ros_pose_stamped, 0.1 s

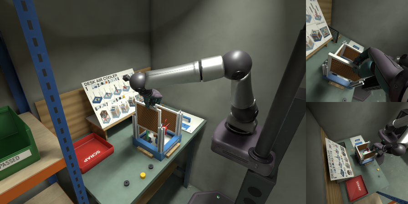R 462 251 325, 21 -11 -97, 0 -99 12, 5, tips 15 36 124, 24 56 126, 6 56 126, -11 43 56, -22 42 51. Base. Camera -23 831 735, 56 -70 -46, -78 -63 1
pose: {position: {x: 0.4622, y: 0.2505, z: 0.3254}, orientation: {x: 0.993, y: 0.008, z: 0.105, w: 0.057}}
gripper: {position: 0.0052}
thumb: {thumb_x: 0.0147, thumb_y: 0.0355, thumb_z: 0.1241}
index: {index_x: 0.0236, index_y: 0.0558, index_z: 0.1259}
middle: {middle_x: 0.0063, middle_y: 0.0556, middle_z: 0.1255}
ring: {ring_x: -0.0105, ring_y: 0.0428, ring_z: 0.0561}
little: {little_x: -0.0221, little_y: 0.0417, little_z: 0.0506}
base: {forward: 0.0000, left: 0.0000, turn_left: 0.000}

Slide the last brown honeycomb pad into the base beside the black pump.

pose: {position: {x: 0.4616, y: 0.2502, z: 0.2756}, orientation: {x: 0.993, y: 0.007, z: 0.104, w: 0.057}}
gripper: {position: 0.0000}
thumb: {thumb_x: 0.0154, thumb_y: 0.0505, thumb_z: 0.1192}
index: {index_x: 0.0219, index_y: 0.0482, index_z: 0.1227}
middle: {middle_x: 0.0062, middle_y: 0.0492, middle_z: 0.1221}
ring: {ring_x: -0.0107, ring_y: 0.0430, ring_z: 0.0560}
little: {little_x: -0.0217, little_y: 0.0417, little_z: 0.0505}
base: {forward: 0.0000, left: 0.0001, turn_left: 0.000}
